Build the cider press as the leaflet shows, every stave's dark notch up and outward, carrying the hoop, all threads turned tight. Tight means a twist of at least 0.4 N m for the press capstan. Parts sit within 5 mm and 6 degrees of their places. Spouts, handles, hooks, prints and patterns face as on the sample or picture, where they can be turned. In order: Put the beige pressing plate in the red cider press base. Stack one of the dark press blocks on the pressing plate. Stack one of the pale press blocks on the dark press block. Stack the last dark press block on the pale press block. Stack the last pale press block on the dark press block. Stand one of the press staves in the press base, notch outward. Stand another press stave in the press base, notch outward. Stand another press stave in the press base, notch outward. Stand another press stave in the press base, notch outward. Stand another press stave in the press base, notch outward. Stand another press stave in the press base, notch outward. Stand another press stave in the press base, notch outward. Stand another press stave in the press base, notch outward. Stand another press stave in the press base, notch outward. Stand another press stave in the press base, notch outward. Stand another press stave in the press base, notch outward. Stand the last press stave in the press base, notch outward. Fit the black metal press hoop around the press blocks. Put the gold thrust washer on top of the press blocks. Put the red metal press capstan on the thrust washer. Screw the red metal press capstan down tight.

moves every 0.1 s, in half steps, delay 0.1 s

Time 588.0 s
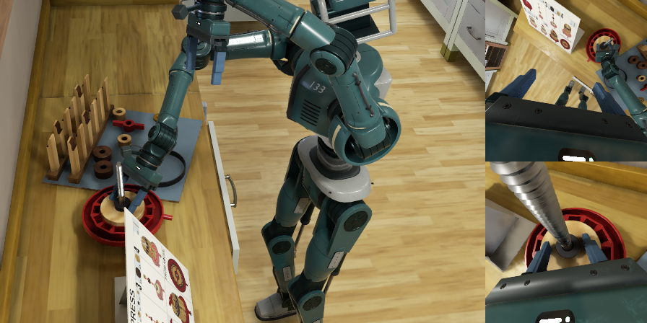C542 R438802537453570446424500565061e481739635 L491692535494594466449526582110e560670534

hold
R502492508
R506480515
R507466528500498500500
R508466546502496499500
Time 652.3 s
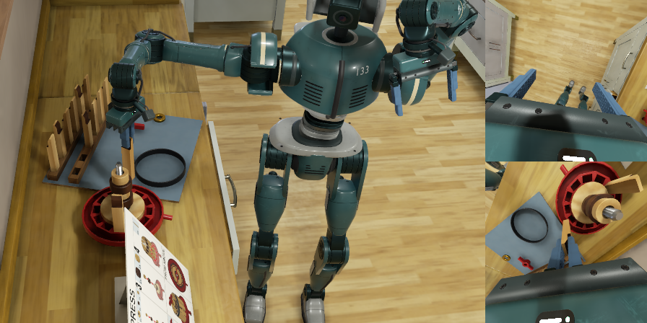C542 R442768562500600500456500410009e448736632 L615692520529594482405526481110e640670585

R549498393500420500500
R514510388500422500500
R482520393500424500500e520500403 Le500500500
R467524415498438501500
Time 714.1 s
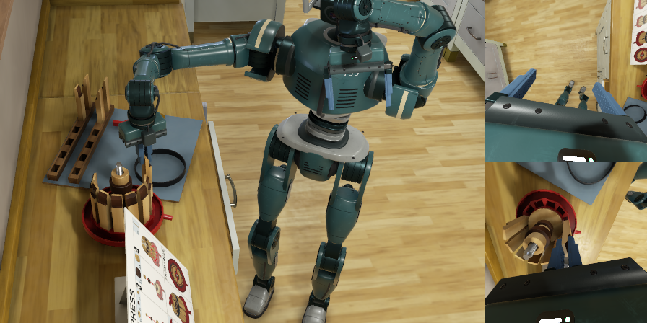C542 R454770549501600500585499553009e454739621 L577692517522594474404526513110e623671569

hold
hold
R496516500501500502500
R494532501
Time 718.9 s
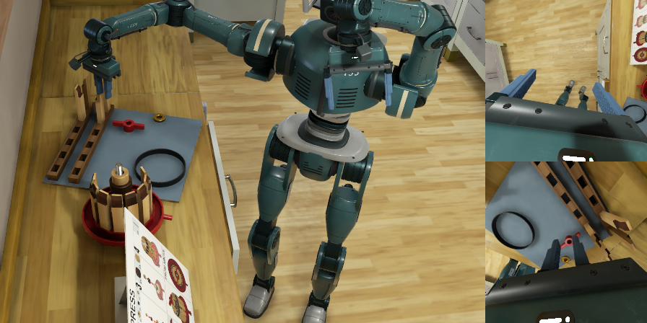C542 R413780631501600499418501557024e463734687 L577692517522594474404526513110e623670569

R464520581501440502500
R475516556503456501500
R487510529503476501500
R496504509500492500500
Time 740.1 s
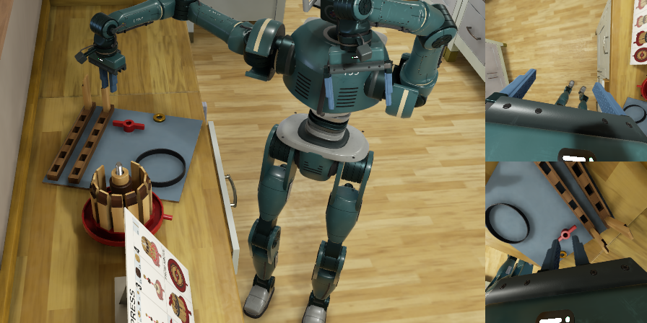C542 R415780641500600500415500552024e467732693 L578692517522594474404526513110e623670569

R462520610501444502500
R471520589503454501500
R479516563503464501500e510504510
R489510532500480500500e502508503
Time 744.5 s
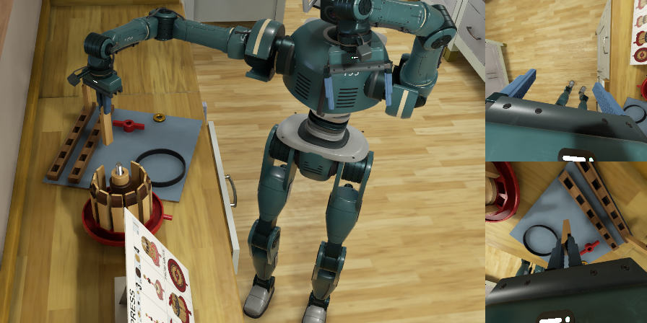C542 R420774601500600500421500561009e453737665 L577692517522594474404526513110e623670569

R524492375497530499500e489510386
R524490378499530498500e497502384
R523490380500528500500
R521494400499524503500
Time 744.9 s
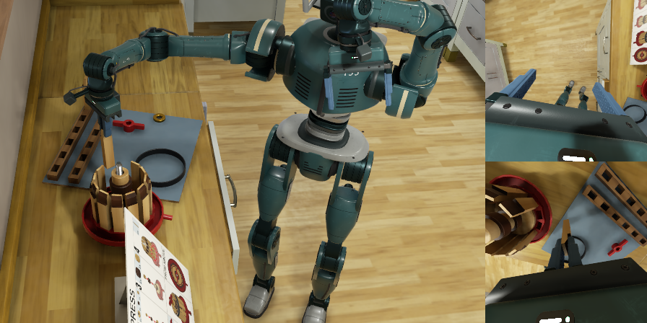C542 R425772574501600500436501577009e450740640 L577692517522594474404526513110e623670569

R514496429498518501500
R507498464
R501500490500502500500
hold
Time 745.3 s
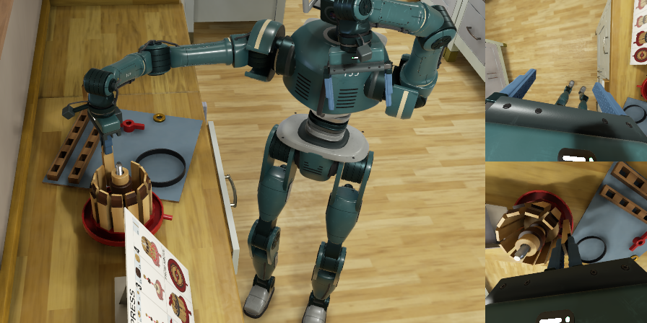C542 R428771558500600500447501585009e453740625 L578692517522594474404526513110e623671569

hold
hold
R506510490
R508520482500502500500
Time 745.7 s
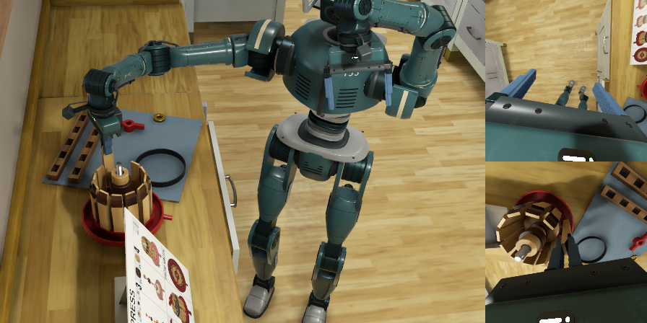C542 R428771557500600500447500585009e453740625 L577692517522594474404526513110e623671569

R508520482
R506514487
R504514495
R502518499
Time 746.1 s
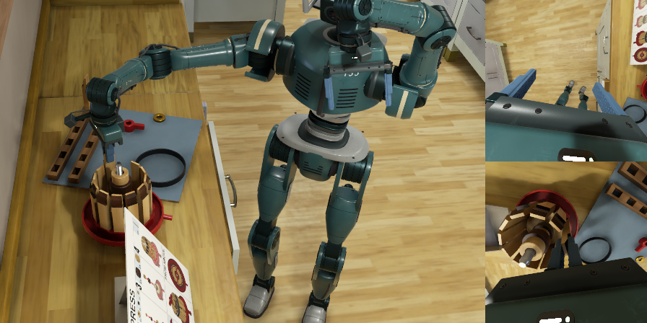C542 R430775554500600500448500585009e454741622 L577692517522594474404526513110e623671569

R500520500
R498520501
R498512501
R500504500
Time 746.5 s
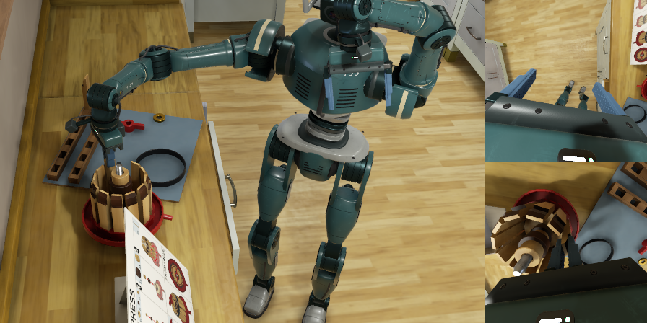C542 R430779554500600500448500585009e453743623 L577692517522594474404526513110e623671569

hold
hold
R500514500
R500524500
R500520500
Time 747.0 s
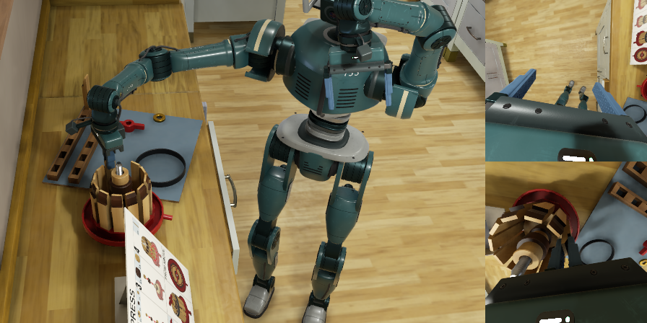C542 R430781554500600500448500585009e453743623 L578692517522594474404526513110e623671569

R500506500
hold
hold
R500502500502500499515
hold
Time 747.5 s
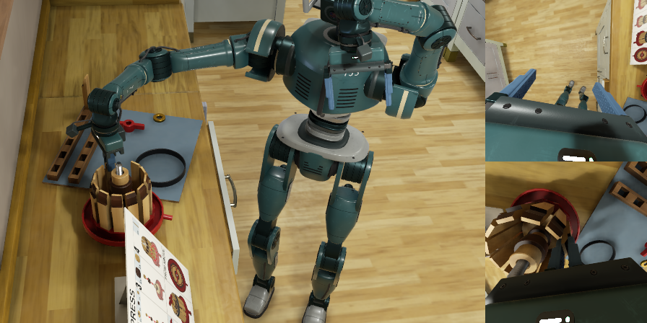C542 R430783554500600500448500585009e453744624 L578692517522594474404526513110e623671569

hold
R500500500
hold
hold
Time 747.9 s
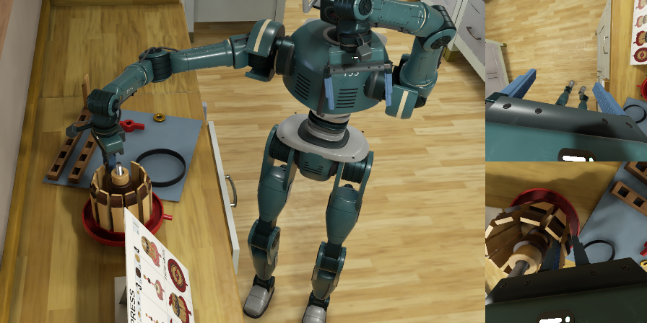C542 R430783554501600500448500585024e453744623 L578692517522594474404526513110e623671569

hold
hold
hold
hold
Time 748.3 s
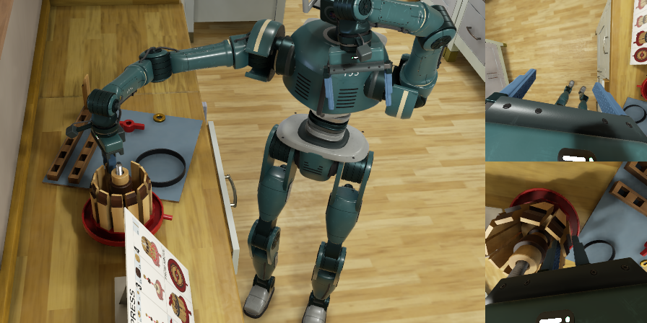C542 R430783554501600500448500585024e453744623 L577692517522594474404526513110e623671569

hold
hold
R500488500
R500474500
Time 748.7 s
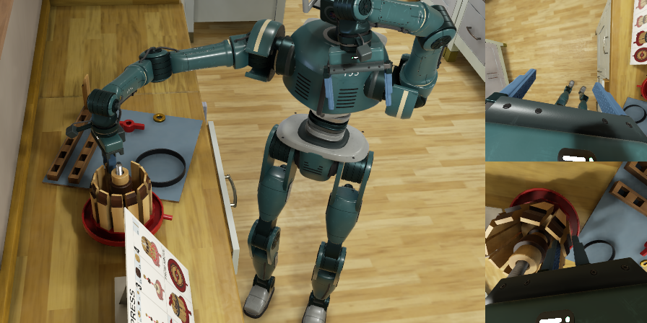C542 R430783554501600500448500585024e453744623 L577692517522594474404526513110e623671569

R500458500
R499448503
R494448517500496500500
R486458540500490500500
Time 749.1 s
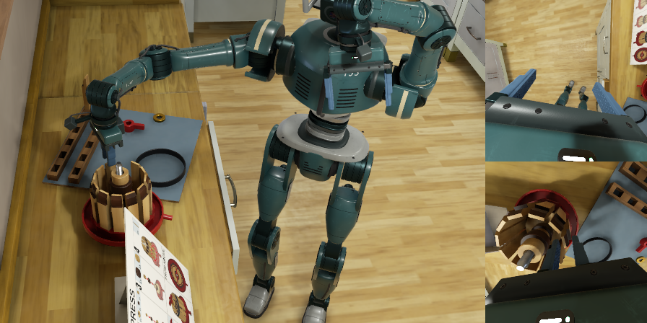C542 R430776554501600500448500585024e454741622 L577692517522594474404526513110e623671569

R474480575500482500500
R464498602500476500500
R459510616500474500500
R458514619500474500500
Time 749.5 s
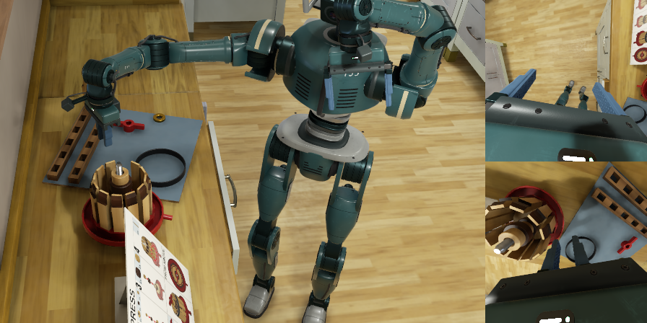C542 R425770569500600500438500578024e451740635 L578692517522594474404526513110e623671569

R458516619500474500500
R458516619500472500500
R460516618500472500500
R460516618500474500500
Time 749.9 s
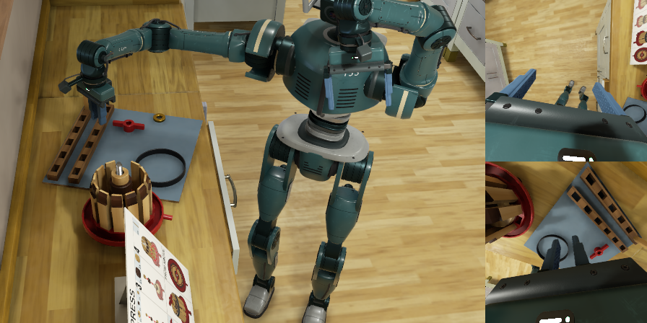C542 R416773594500600500423500564024e451739657 L577692517522594474404526513110e623671569

R459516616503474501500
R458514619503472501500
R458514619500472500500
R458516619500474500500e528490556
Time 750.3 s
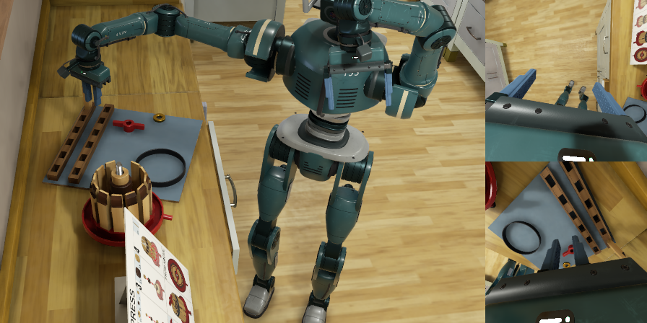C542 R408776617500600500413500550024e456735675 L577692517522594474404526513110e623671569

R460516618500474500500e522494542
R460516618500472500500e521498536
R460518618502472499500e517496525
R463520612500474500500
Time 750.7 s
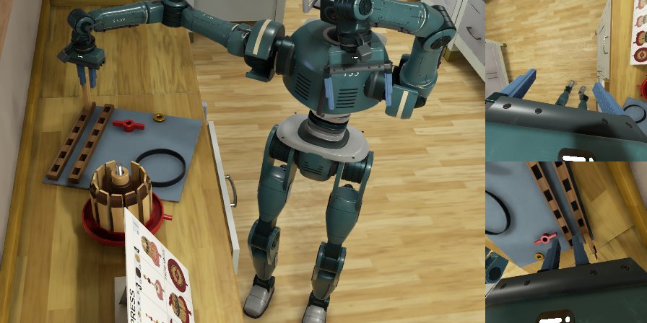C542 R398780646500600500404500529024e462733685 L577692517522594474404526513110e623671569

R472520591501478502500
R482516564501484502500
R490510534
R497504511
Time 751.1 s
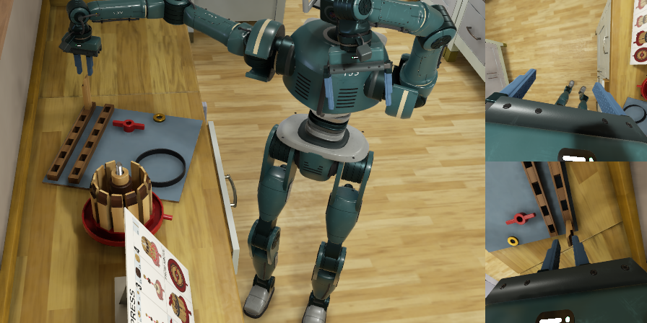C542 R392784665500600499401500514024e463732687 L577692517522594474404526513110e623670569

R500500500502498499500
hold
R499500498500500500500
hold
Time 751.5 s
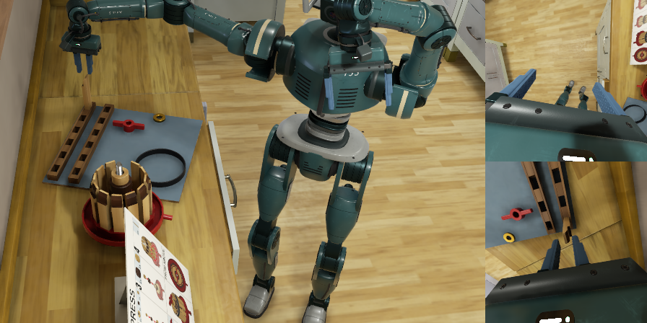C542 R391784667501600500401501512024e463732687 L578692517522594474404526513110e623670569

hold
R499508498
R499516498500502500500
R499526498
R498532501
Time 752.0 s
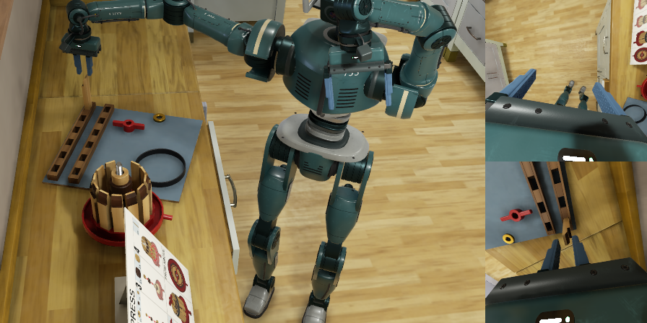C542 R391786667500600500401500513024e463733687 L578692517522594474404526513110e623670569

R500534500
R500530500
R500520500
R500510500
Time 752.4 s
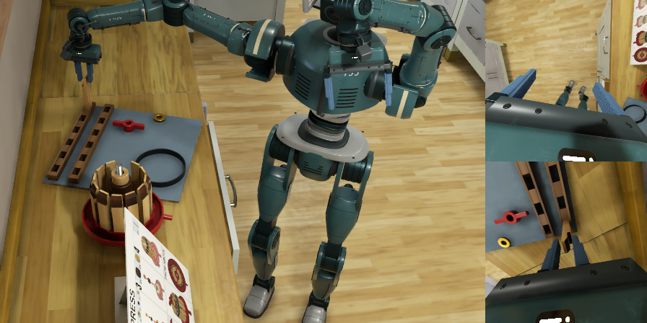C542 R391793667500600500401500514024e463733687 L577692517522594474404526513110e623670569

hold
hold
R500500500500500500476
hold
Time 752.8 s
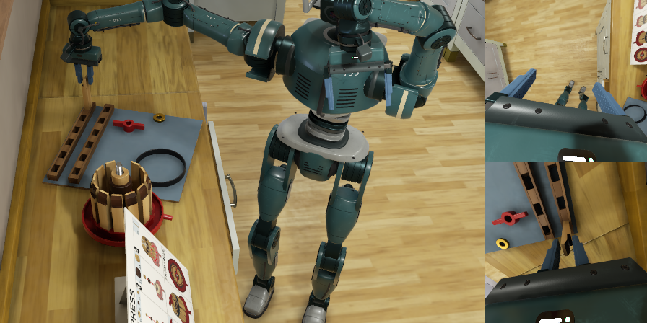C542 R391794667500600500401500514024e463733687 L577692517522594474404526513110e623670569

hold
hold
hold
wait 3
R500490500
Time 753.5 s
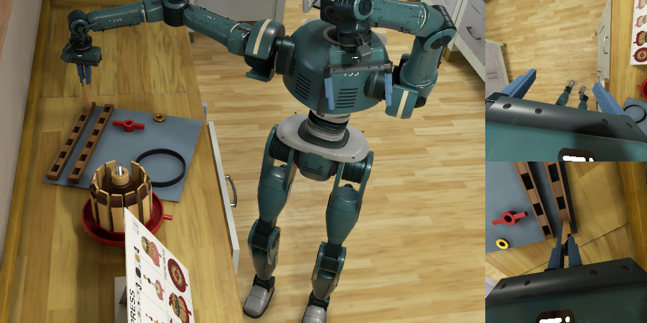C542 R391795667500600500401500514009e463733687 L577692517522594474404526513110e623670569

R500476500
R500460500
R502448496
R509444483500506500500e505500504
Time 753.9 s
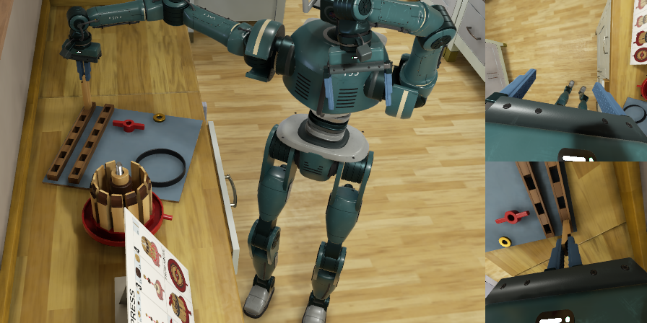C542 R391791667500600500401500513009e463733687 L577692517522594474404526513110e623670569

R517450462500514500500
R529464430500526500500
R541478404500538500500
R548486391500542500500
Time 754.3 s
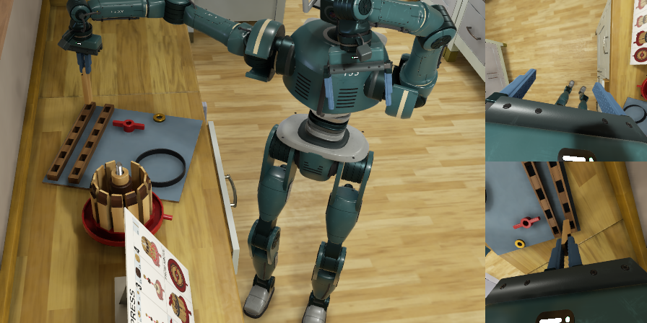C542 R394779658500600500403500524009e463732687 L577692517522594474404526513110e623670569

R550490387500542500500
R550492387497542499500
R550492387497544499500
R550492387499544498500
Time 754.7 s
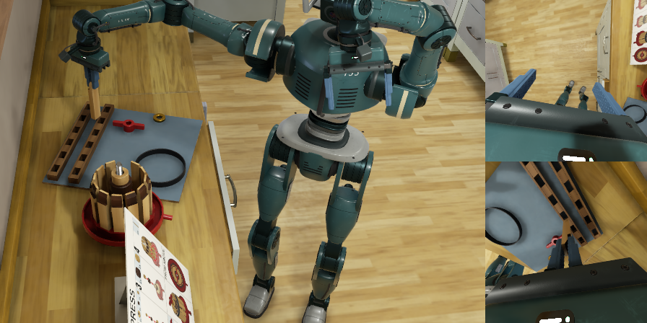C542 R405777635500600500415500552009e461732684 L577692517522594474404526513110e623670569

R550492387499544498500
R550492387500544500500
R549492388500544500500
R549492388498542501500
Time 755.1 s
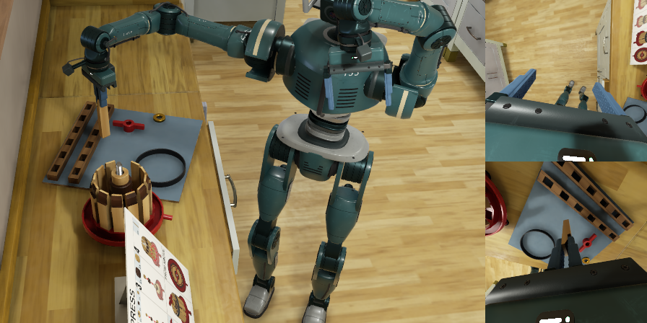C542 R416775611500600500436500577009e455735672 L577692517522594474404526513110e623670569

R550490387497542499500
R552490386499544498500e482514409
R549492388500544500500e488508408
R549492388500542500500
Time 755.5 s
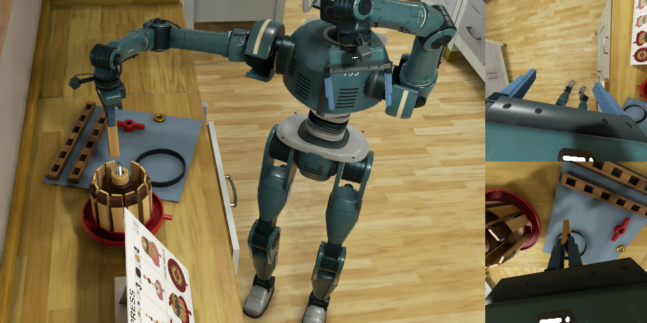C542 R427773586501600500463500593009e451740654 L577692517522594474404526513110e623670569

R545492395500540500500
R539494415500534500500
R528496440498526501500
R514498469
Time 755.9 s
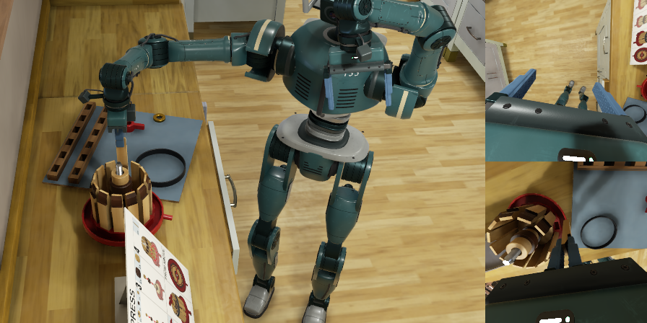C542 R437771564500600501491499600009e451741634 L577692517522594474404526513110e623671569

R504498491499504498500
R500500500
R498500501500500500500
hold
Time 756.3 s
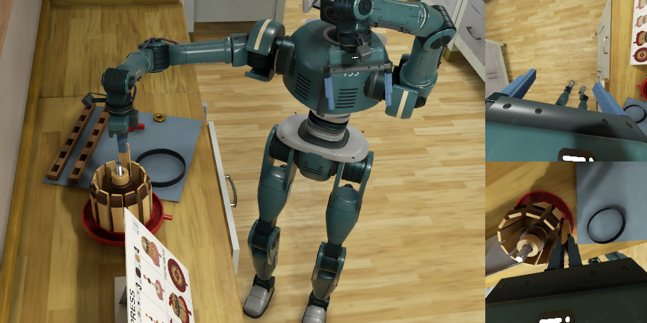C542 R439771560501600500497500600009e452741630 L577692517522594474404526513110e623671569

hold
R499510491
R498520480
R498522480
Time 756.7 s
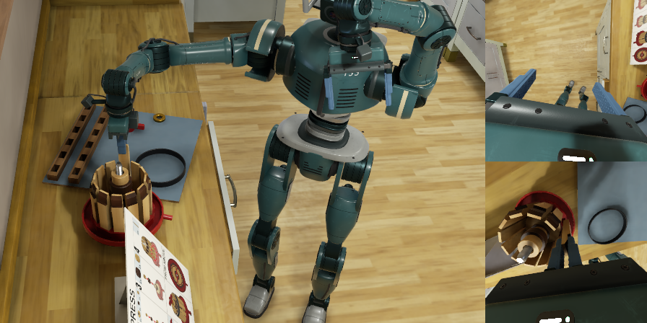C542 R438772559500600500497500600009e452741630 L577692517522594474404526513110e623671569

R499516487
R501516495
R502520499
R500522500
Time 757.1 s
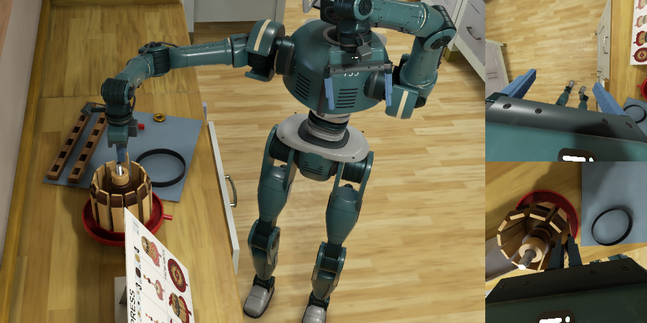C542 R438776557500600500497500600009e452742627 L577692517522594474404526513110e623671569

R500520500
R500512500
hold
hold
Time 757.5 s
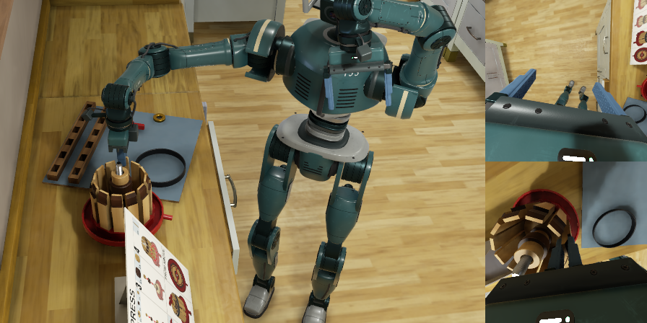C542 R438780557500600500497500600009e452744628 L577692517522594474404526513110e623671569

R500512500
R500524500
R500520500
hold
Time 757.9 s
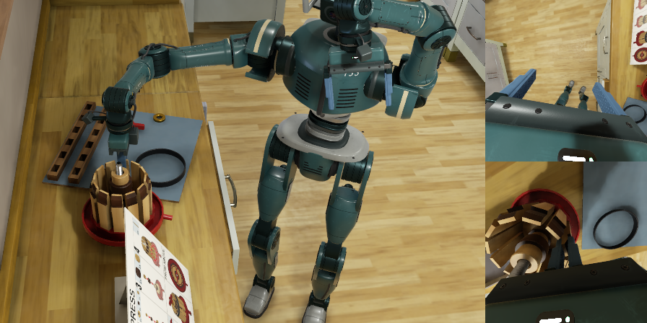C542 R438782557500600500497500600009e452744629 L578692517522594474404526513110e623671569

hold
R499504498500500500515
hold
hold
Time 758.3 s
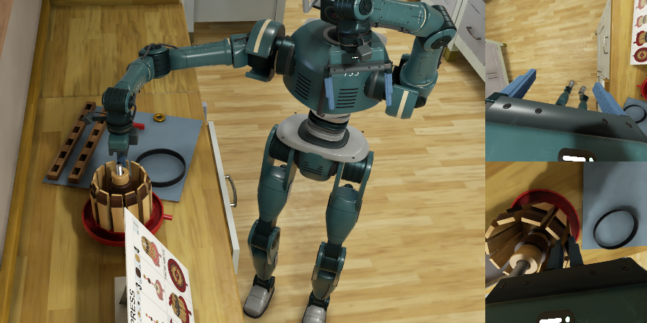C542 R438783557500600500497500600016e452745629 L578692517522594474404526513110e623671569

R500500500
hold
hold
hold
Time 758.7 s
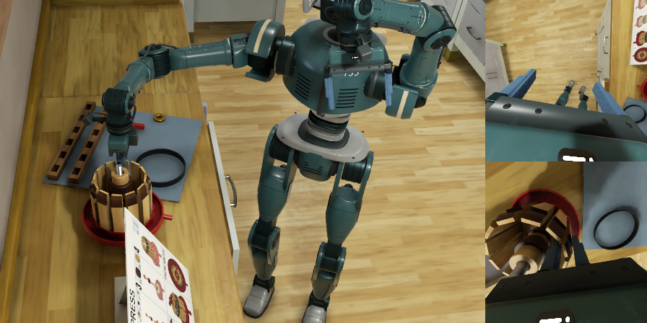C542 R438783557500600500497500600024e452745629 L578692517522594474404526513110e623671569

hold
hold
hold
hold
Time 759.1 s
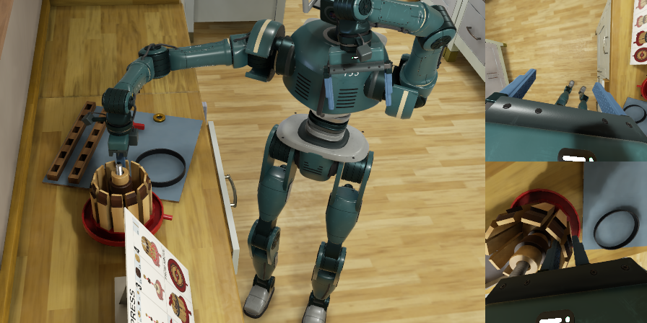C542 R438783557500600500497500600024e452745629 L577692517522594474404526513110e623671569

hold
hold
R500488500
R500474500
R500458500
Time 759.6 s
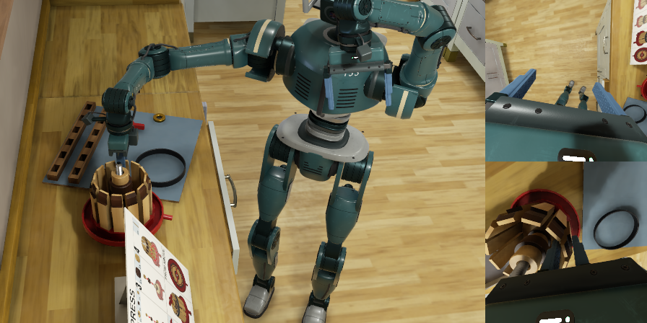C542 R438782557500600500497500600024e452744629 L577692517522594474404526513110e623671569

R502450503
R507452512
R515468526
R525500543
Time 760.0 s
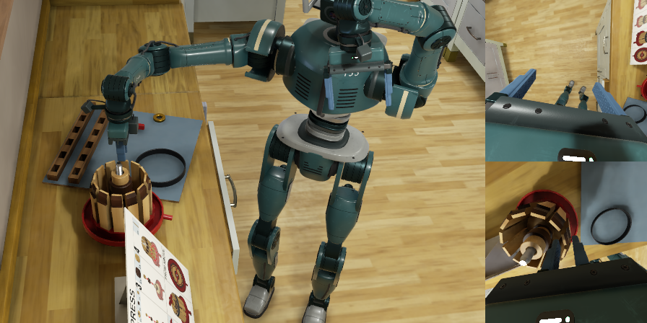C542 R438774557500600500497500600024e452741628 L577692517522594474404526513110e623671569

R533536557500502500495
R539566558
R541584550502502499500
R540596541502502499500
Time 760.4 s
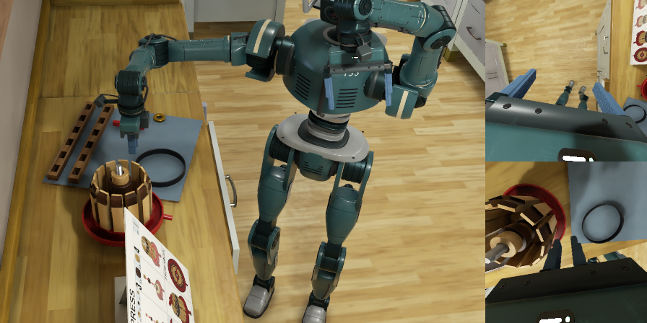C542 R444777567500600499498501600020e450743641 L577692517522594474404526513110e623671569

R538600533500502500500
R534600531500502500500
R531596526500502500500
R524576518500502500500
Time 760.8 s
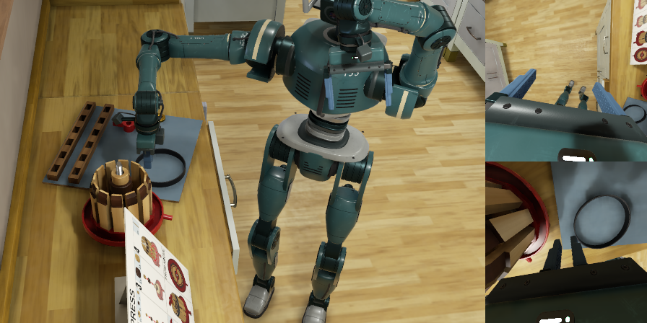C542 R454800577500600500500500600019e451746652 L577692517522594474404526513110e623671569

R516554512
R508528507
hold
hold
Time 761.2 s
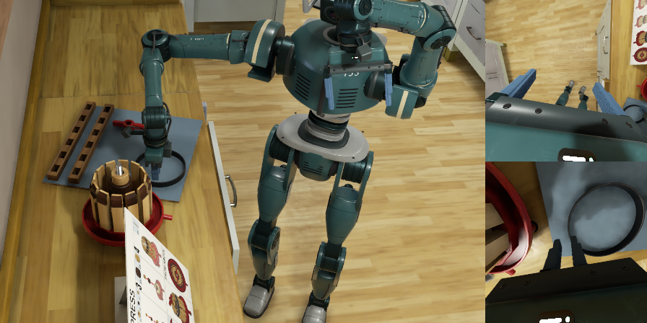C542 R458813580500600500501500600019e451747654 L577692517522594474404526513110e623671569

hold
hold
R500500504
R502500511
R503506510
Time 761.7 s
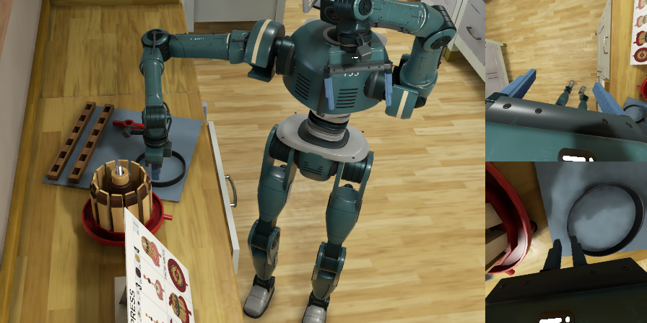C542 R458812580500600500501500600019e451747654 L577692517522594474404526513110e623671569

R502516503
R500526500
R500534500
R500534500
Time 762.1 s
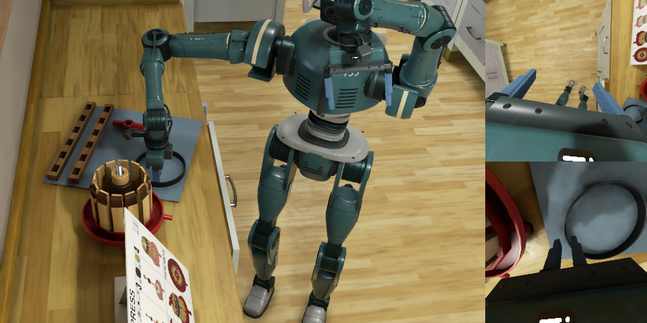C542 R458816581500600500501500600019e451747655 L577692517522594474404526513110e623671569

R500530500
R498520501
R498510501
R500504500
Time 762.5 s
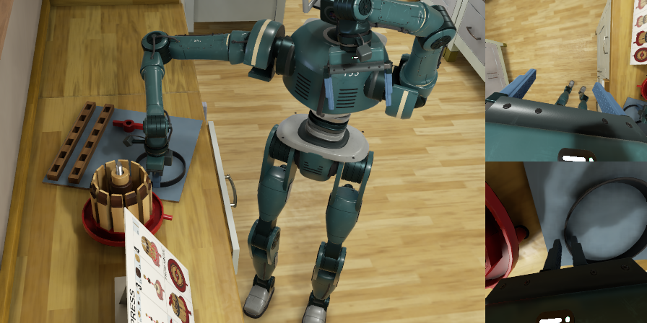C542 R458822581500600500501500600019e452749654 L577692517522594474404526513110e623671569

hold
hold
R500500500500500500481
hold
hold
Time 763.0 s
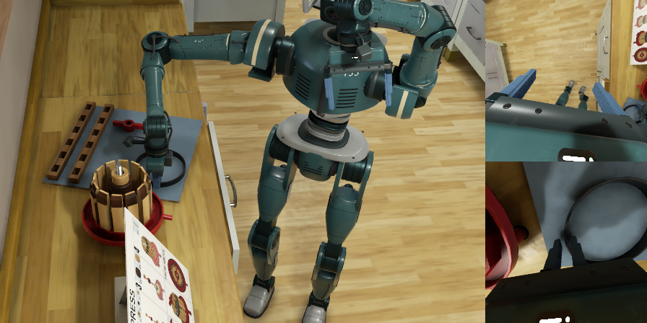C542 R458822581500600500501500600014e452749654 L577692517522594474404526513110e623671569

hold
hold
hold
R500488500
R500474500
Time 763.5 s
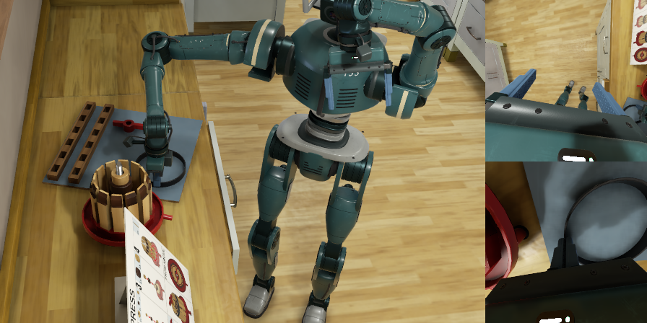C542 R458822581500600500501500600003e452749654 L577692517522594474404526513110e623671569

R499452498
R499432494502496499500
R500408484501480497500
R500392472500464496500
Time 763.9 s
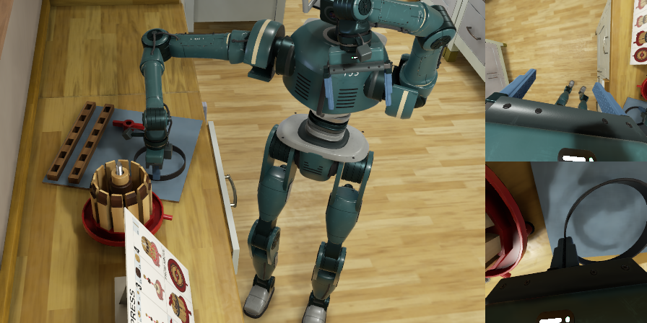C542 R458813581500600500500500600003e451747655 L577692517522594474404526513110e623671569

R499384463500454496500e494484466
R497384460500450496500
R497382455498448497500
R499386454497446495500
